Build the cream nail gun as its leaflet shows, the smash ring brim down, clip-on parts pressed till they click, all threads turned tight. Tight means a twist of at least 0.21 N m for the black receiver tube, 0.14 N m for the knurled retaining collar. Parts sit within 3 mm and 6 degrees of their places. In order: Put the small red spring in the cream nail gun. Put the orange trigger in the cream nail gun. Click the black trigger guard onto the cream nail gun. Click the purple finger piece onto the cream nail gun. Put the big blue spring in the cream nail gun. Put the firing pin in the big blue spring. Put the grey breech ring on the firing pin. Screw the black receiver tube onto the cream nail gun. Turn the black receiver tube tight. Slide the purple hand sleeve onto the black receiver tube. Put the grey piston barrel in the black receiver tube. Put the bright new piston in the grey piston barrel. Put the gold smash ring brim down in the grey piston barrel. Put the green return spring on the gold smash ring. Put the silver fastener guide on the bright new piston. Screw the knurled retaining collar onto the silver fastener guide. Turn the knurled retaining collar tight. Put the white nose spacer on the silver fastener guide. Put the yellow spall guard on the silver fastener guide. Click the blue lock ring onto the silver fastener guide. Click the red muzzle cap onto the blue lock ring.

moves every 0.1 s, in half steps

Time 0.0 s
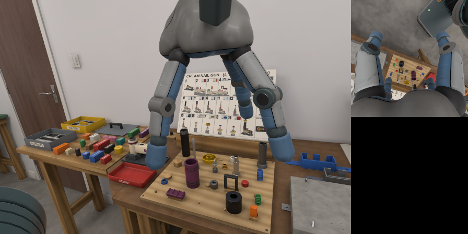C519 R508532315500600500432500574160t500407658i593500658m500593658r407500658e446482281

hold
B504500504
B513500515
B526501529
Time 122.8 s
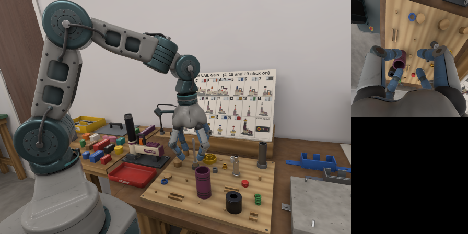C519 R503584395500600500583500556058t500461657i539500657m500538657r462500657e441488375

R504500493500462500500
R506500490500462500500
R506500490500462500500
R504500491500462500500
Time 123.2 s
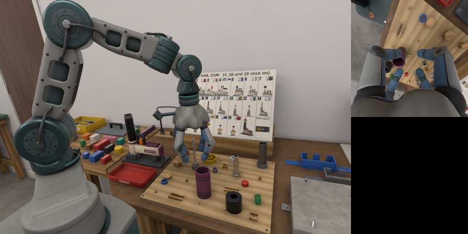C519 R504584393500600500564500577058t500461657i539500657m500538657r462500657e441488375

R504500491500462500500
R506500490500462500500
R506500492500462500500
R506500490500462500500
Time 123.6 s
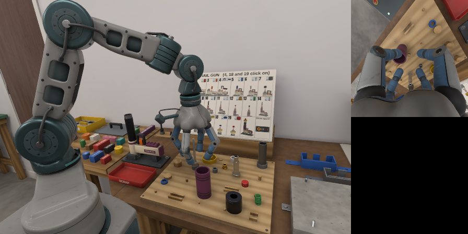C519 R505584392500600500540500592058t500461657i539500657m500538657r462500657e442488375

R506500490498462501500
R506500490498462501500
R504500493500462500500e500508494
R504500493500462500500
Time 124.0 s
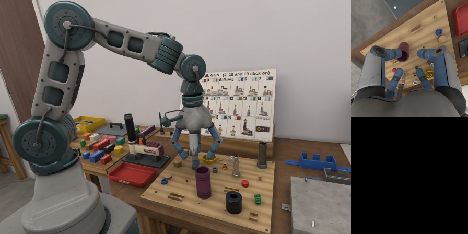C519 R506584390500600500513500599058t500461657i539500657m500538657r462500657e443489374

R504500491500462500500
R506500490500464500500
R506500490500464500500
R504500491500462500500
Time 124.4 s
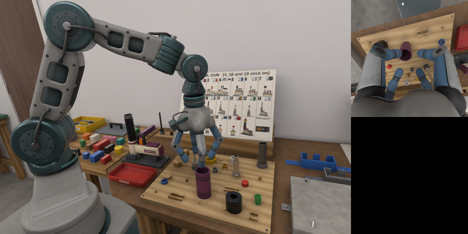C519 R508584388500600500485500599058t500461657i539500657m500538657r462500657e443489373

R504500493500464500500
R505500495500478500500
hold
hold
hold
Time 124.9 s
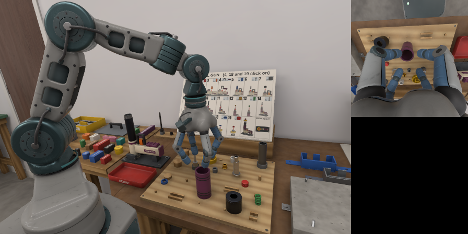C519 R508584387500600500472500596058t500461657i539500657m500538657r462500657e444489373

R504500491500494500500
R509500481500490500500
R508500483500492500500
hold
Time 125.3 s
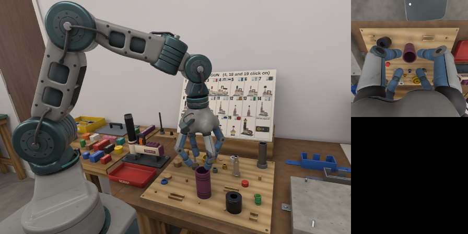C519 R510584384500600500467500594058t500461657i539500657m500538657r462500657e445489372

hold
R502520499
R503540497
R503550497
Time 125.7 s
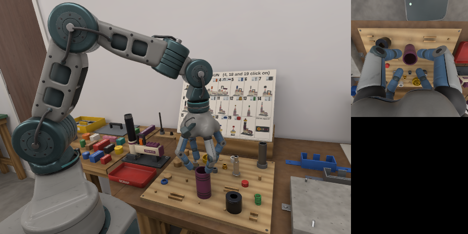C519 R510588384500600500467500594058t500461657i539500657m500538657r462500657e446490373

R499548498t500505500i496500500m500495500r504500500
R499540498
R500530500t500505500i496500500r504500500
R500516500t500505500i496500500m500495500r504500500
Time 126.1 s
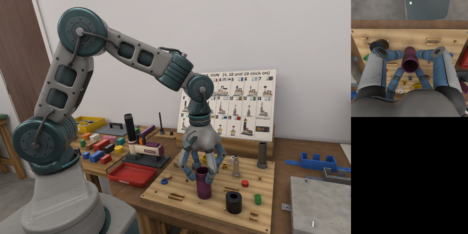C519 R510596383499600500467500594049t500466657i535500657m500534657r465500657e450493373

Rt500505500i496500500m500495500r504500500
Rt500505500i496500500m500495500r504500500
Rt500499500i496500500m500501500r504500500
Rt500499500i496500500m500501500r504500500
Rt500504499i497500499m500495498r503500499
Rt500508497i491500496m500488496r509500496
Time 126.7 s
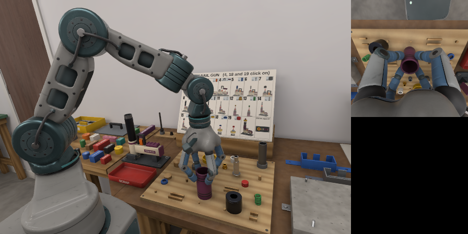C519 R510597384500600500467500594043t500470658i531500658m500532658r469500658e450493373

R498486501t500511496i485500494m500483494r514500494
R497462503i485500494m500483494r515500494
R489436513
R476418527t500510496m500484494
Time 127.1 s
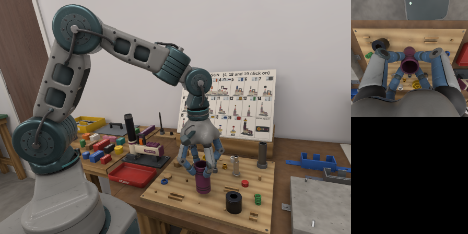C519 R509590385500600500467500594040t500471657i530500657m500530657r471500657e446490373

R460414544
R446420555
R439430566
R436436571
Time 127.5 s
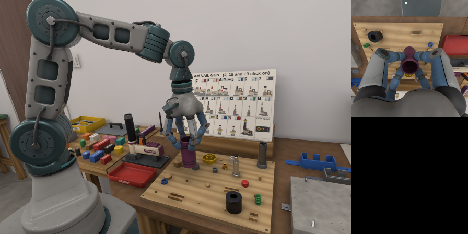C519 R499573396500600500467500594040t500471657i530500657m500530657r471500657e433486373

R434438571
R432440572
R432440572
R434442571
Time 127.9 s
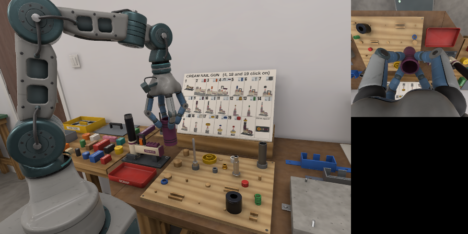C519 R484560411500600500467500594040t500471657i530500657m500530657r471500657e423484373

R434442573
R432442574
R432442574
R432444574
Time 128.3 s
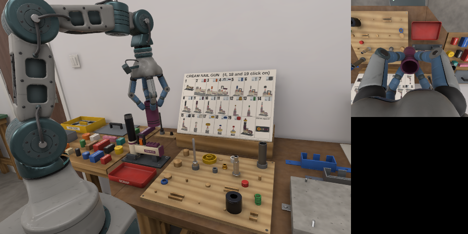C519 R470547426500600500467500594040t500471657i530500657m500530657r471500657e419483374

R433448575e495510528
R433450575e499512535
R431454576e500512541
R432456578e500514548
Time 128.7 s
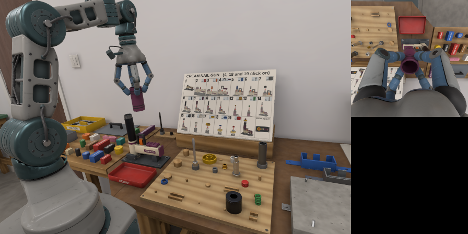C519 R455536441500600500467500594040t500471657i530500657m500530657r471500657e419485381

R431468576e500518554
R436484571
R449498557
R466510542
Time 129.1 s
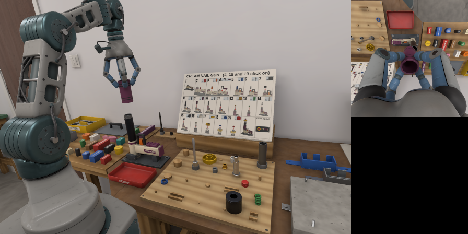C519 R442532456500600500467501594040t500471657i530500657m500530657r471500657e419489391

R479520524
R490526511
R499522502
hold
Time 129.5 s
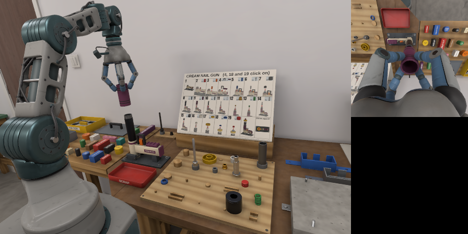C519 R439537459500600500467500594040t500471657i530500657m500530657r471500657e418490392

hold
hold
R500500500
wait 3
R500516500
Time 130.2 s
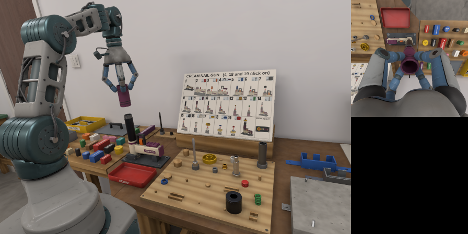C519 R439537459500600500467500594040t500471657i530500657m500530657r471500657e417490392

R502534501
R502540501
R502536499
R500528500
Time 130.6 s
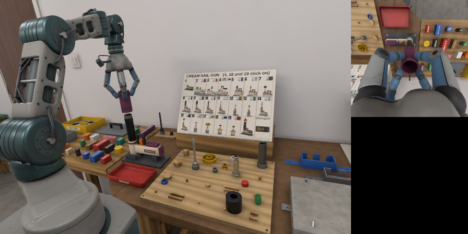C519 R439544459500600500467500594040t500471657i530500657m500530657r471500657e416490392

R500524500
R500526500
R501534498
R499546498
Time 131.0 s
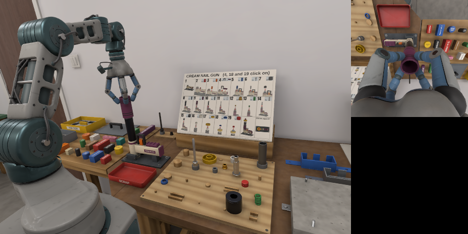C519 R439551459500600500467500594040t500471657i530500657m500530657r471500657e416491391

R500556500
R500558500
R502558499m500483493r514500495
R501558498
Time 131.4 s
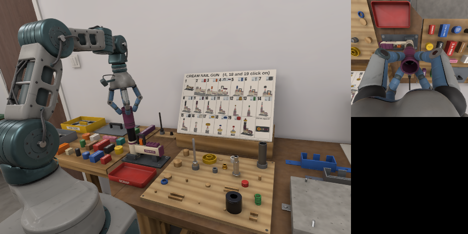C519 R440563459500600500467500594039t500471657i530500657m500530657r471500657e416492391

R499558498
R500548500
R500538500
R500530500
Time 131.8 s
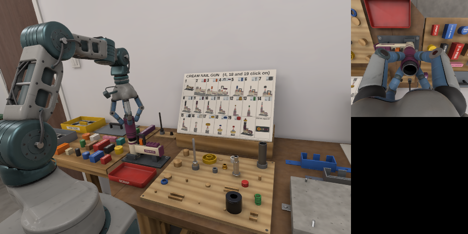C519 R439574459500600500467500594039t500471657i530500657m500530657r471500657e416493392

R500522500
hold
R500502500
hold
R500500500
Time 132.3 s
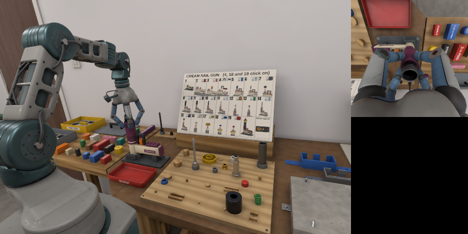C519 R439577459500600500467500594039t500471657i530500657m500530657r471500657e416494393

hold
Rt500505499i493500498m500491497r507500498
R500502500t500499500i501500500m500499500r501500500
Rt500498500i502500500m500502500r498500500
Rt500496500i504500500m500504500r496500500
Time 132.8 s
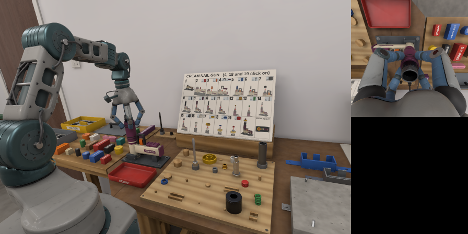C519 R439577459500600500467500594044t500469657i532500657m500532658r469500658e416494393

Rt500495500i505500500m500505500r494500500
Rt500495500
hold
R502496499
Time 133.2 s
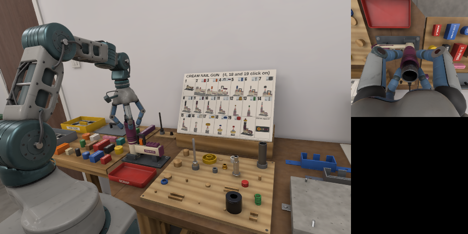C519 R439577459500600500467500594053t500464657i536500657m500536658r464500658e416494393

R502474499
R500450500
R500436500
R501434498t500504500i495500500m500494500r505500500
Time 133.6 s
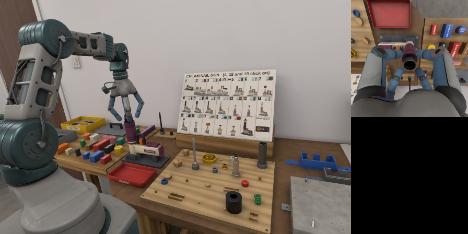C519 R440566459500600500467500594053t500464657i536500657m500536658r464500658e416492391

R512442497
R527456491t500504500i495500500m500494500r505500500
R552470484t500501500i499500499m500498499r502500499
R574478476t500504499i494500498m500493498r507500498e526502497
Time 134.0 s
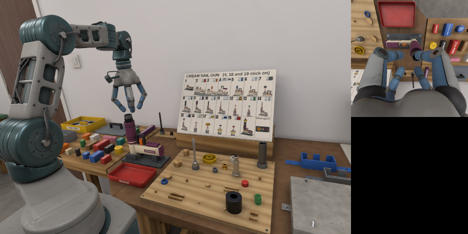C519 R447558456500600500467500594043t500468657i531500657m500530657r469500657e418490390

R593488469t500503500i498500500m500499500r502500500
R604498464t500503499i495500499m500495498r505500499
R610506463t500499501i502500501m500502501r498500501
R611508465t500500501i501500501r499500501
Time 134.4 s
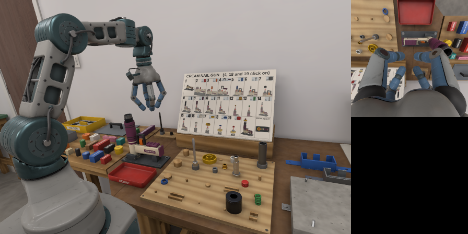C519 R469557449499600500467500594038t500470657i529500657m500527657r472500657e427490390

R606510464r498500501
R609512465
R609512465
R609512465
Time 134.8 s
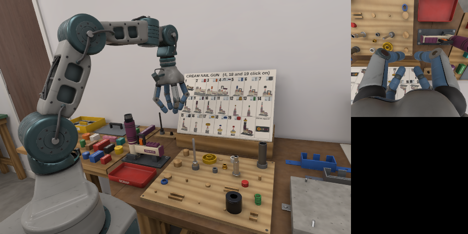C519 R492560442499600500467500594039t500471658i530500657m500529658r471500658e439492391

R606512464e562520508
R606512464
R606514464
R609514465
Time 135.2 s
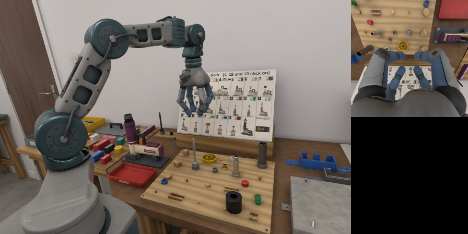C519 R515562434499600500467500594039t500471658i530500657m500529658r471500658e453496393

R609516465
R608516463
R606516464
R607518466
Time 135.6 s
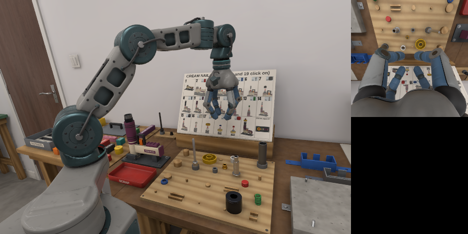C519 R538566426499600500467500594039t500471658i530500657m500529658r471500658e471501394

R607520466e586542496
R606524464
R599532466
R589540470
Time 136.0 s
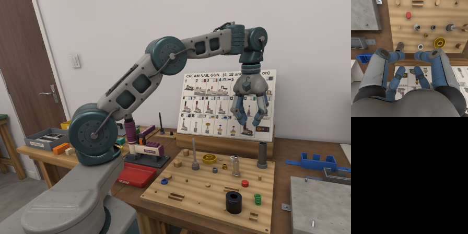C519 R559572419499600500467500594039t500471658i530500657m500529658r471500658e491509393

R567544478
R542546487
R519540495
R506532498
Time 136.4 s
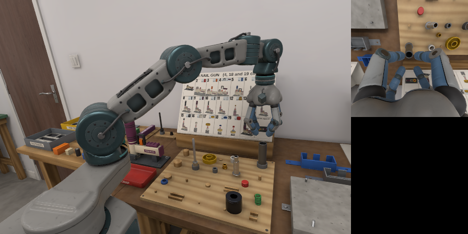C519 R567581417499600500467500594039t500471658i530500657m500529658r471500658e500515392

R500520500
hold
hold
hold
R499516498
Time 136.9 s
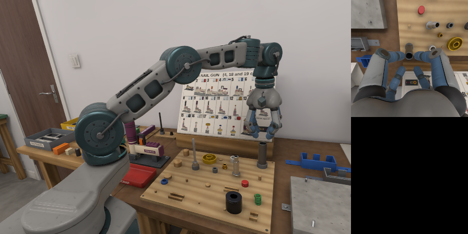C519 R567582417500600500467500594039t500471658i530500657m500529658r471500658e500516392

R499534496
R499542498
R500540500t500506500i495500500m500495500r505500500
R500534500
